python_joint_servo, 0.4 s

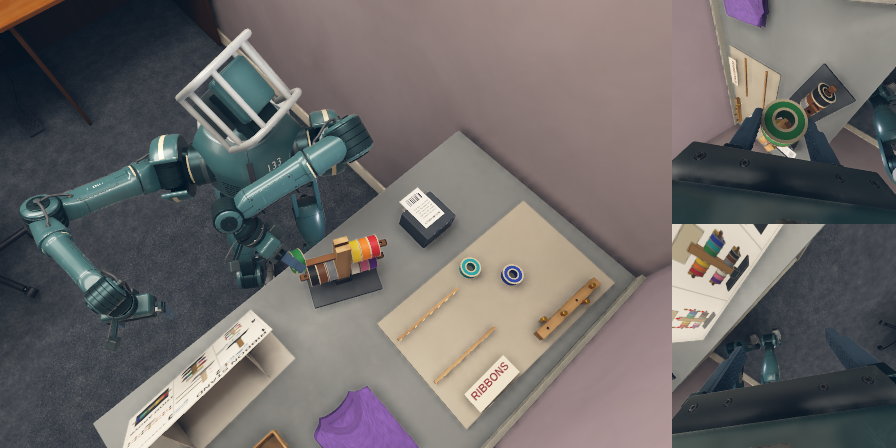R joints 126 60 -110 101 -71 98 -141, 433 -318 162, 0 0 -100, 0 -100 0, 110. L joints 147 4 -112 95 -62 104 15, 394 71 272, 32 55 -77, -73 -38 -57, 57. Torso joints 351. Base. Camera 765 116 1274, -41 6 -91, 18 98 -1
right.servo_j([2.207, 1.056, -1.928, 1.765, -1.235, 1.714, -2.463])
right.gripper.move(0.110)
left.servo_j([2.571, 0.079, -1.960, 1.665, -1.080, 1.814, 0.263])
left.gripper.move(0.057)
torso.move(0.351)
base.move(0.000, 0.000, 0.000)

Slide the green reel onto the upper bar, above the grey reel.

right.servo_j([2.208, 1.056, -1.928, 1.767, -1.234, 1.714, -2.462])
left.servo_j([2.495, -0.105, -1.991, 1.675, -1.081, 1.772, 0.163])
left.gripper.move(0.051)
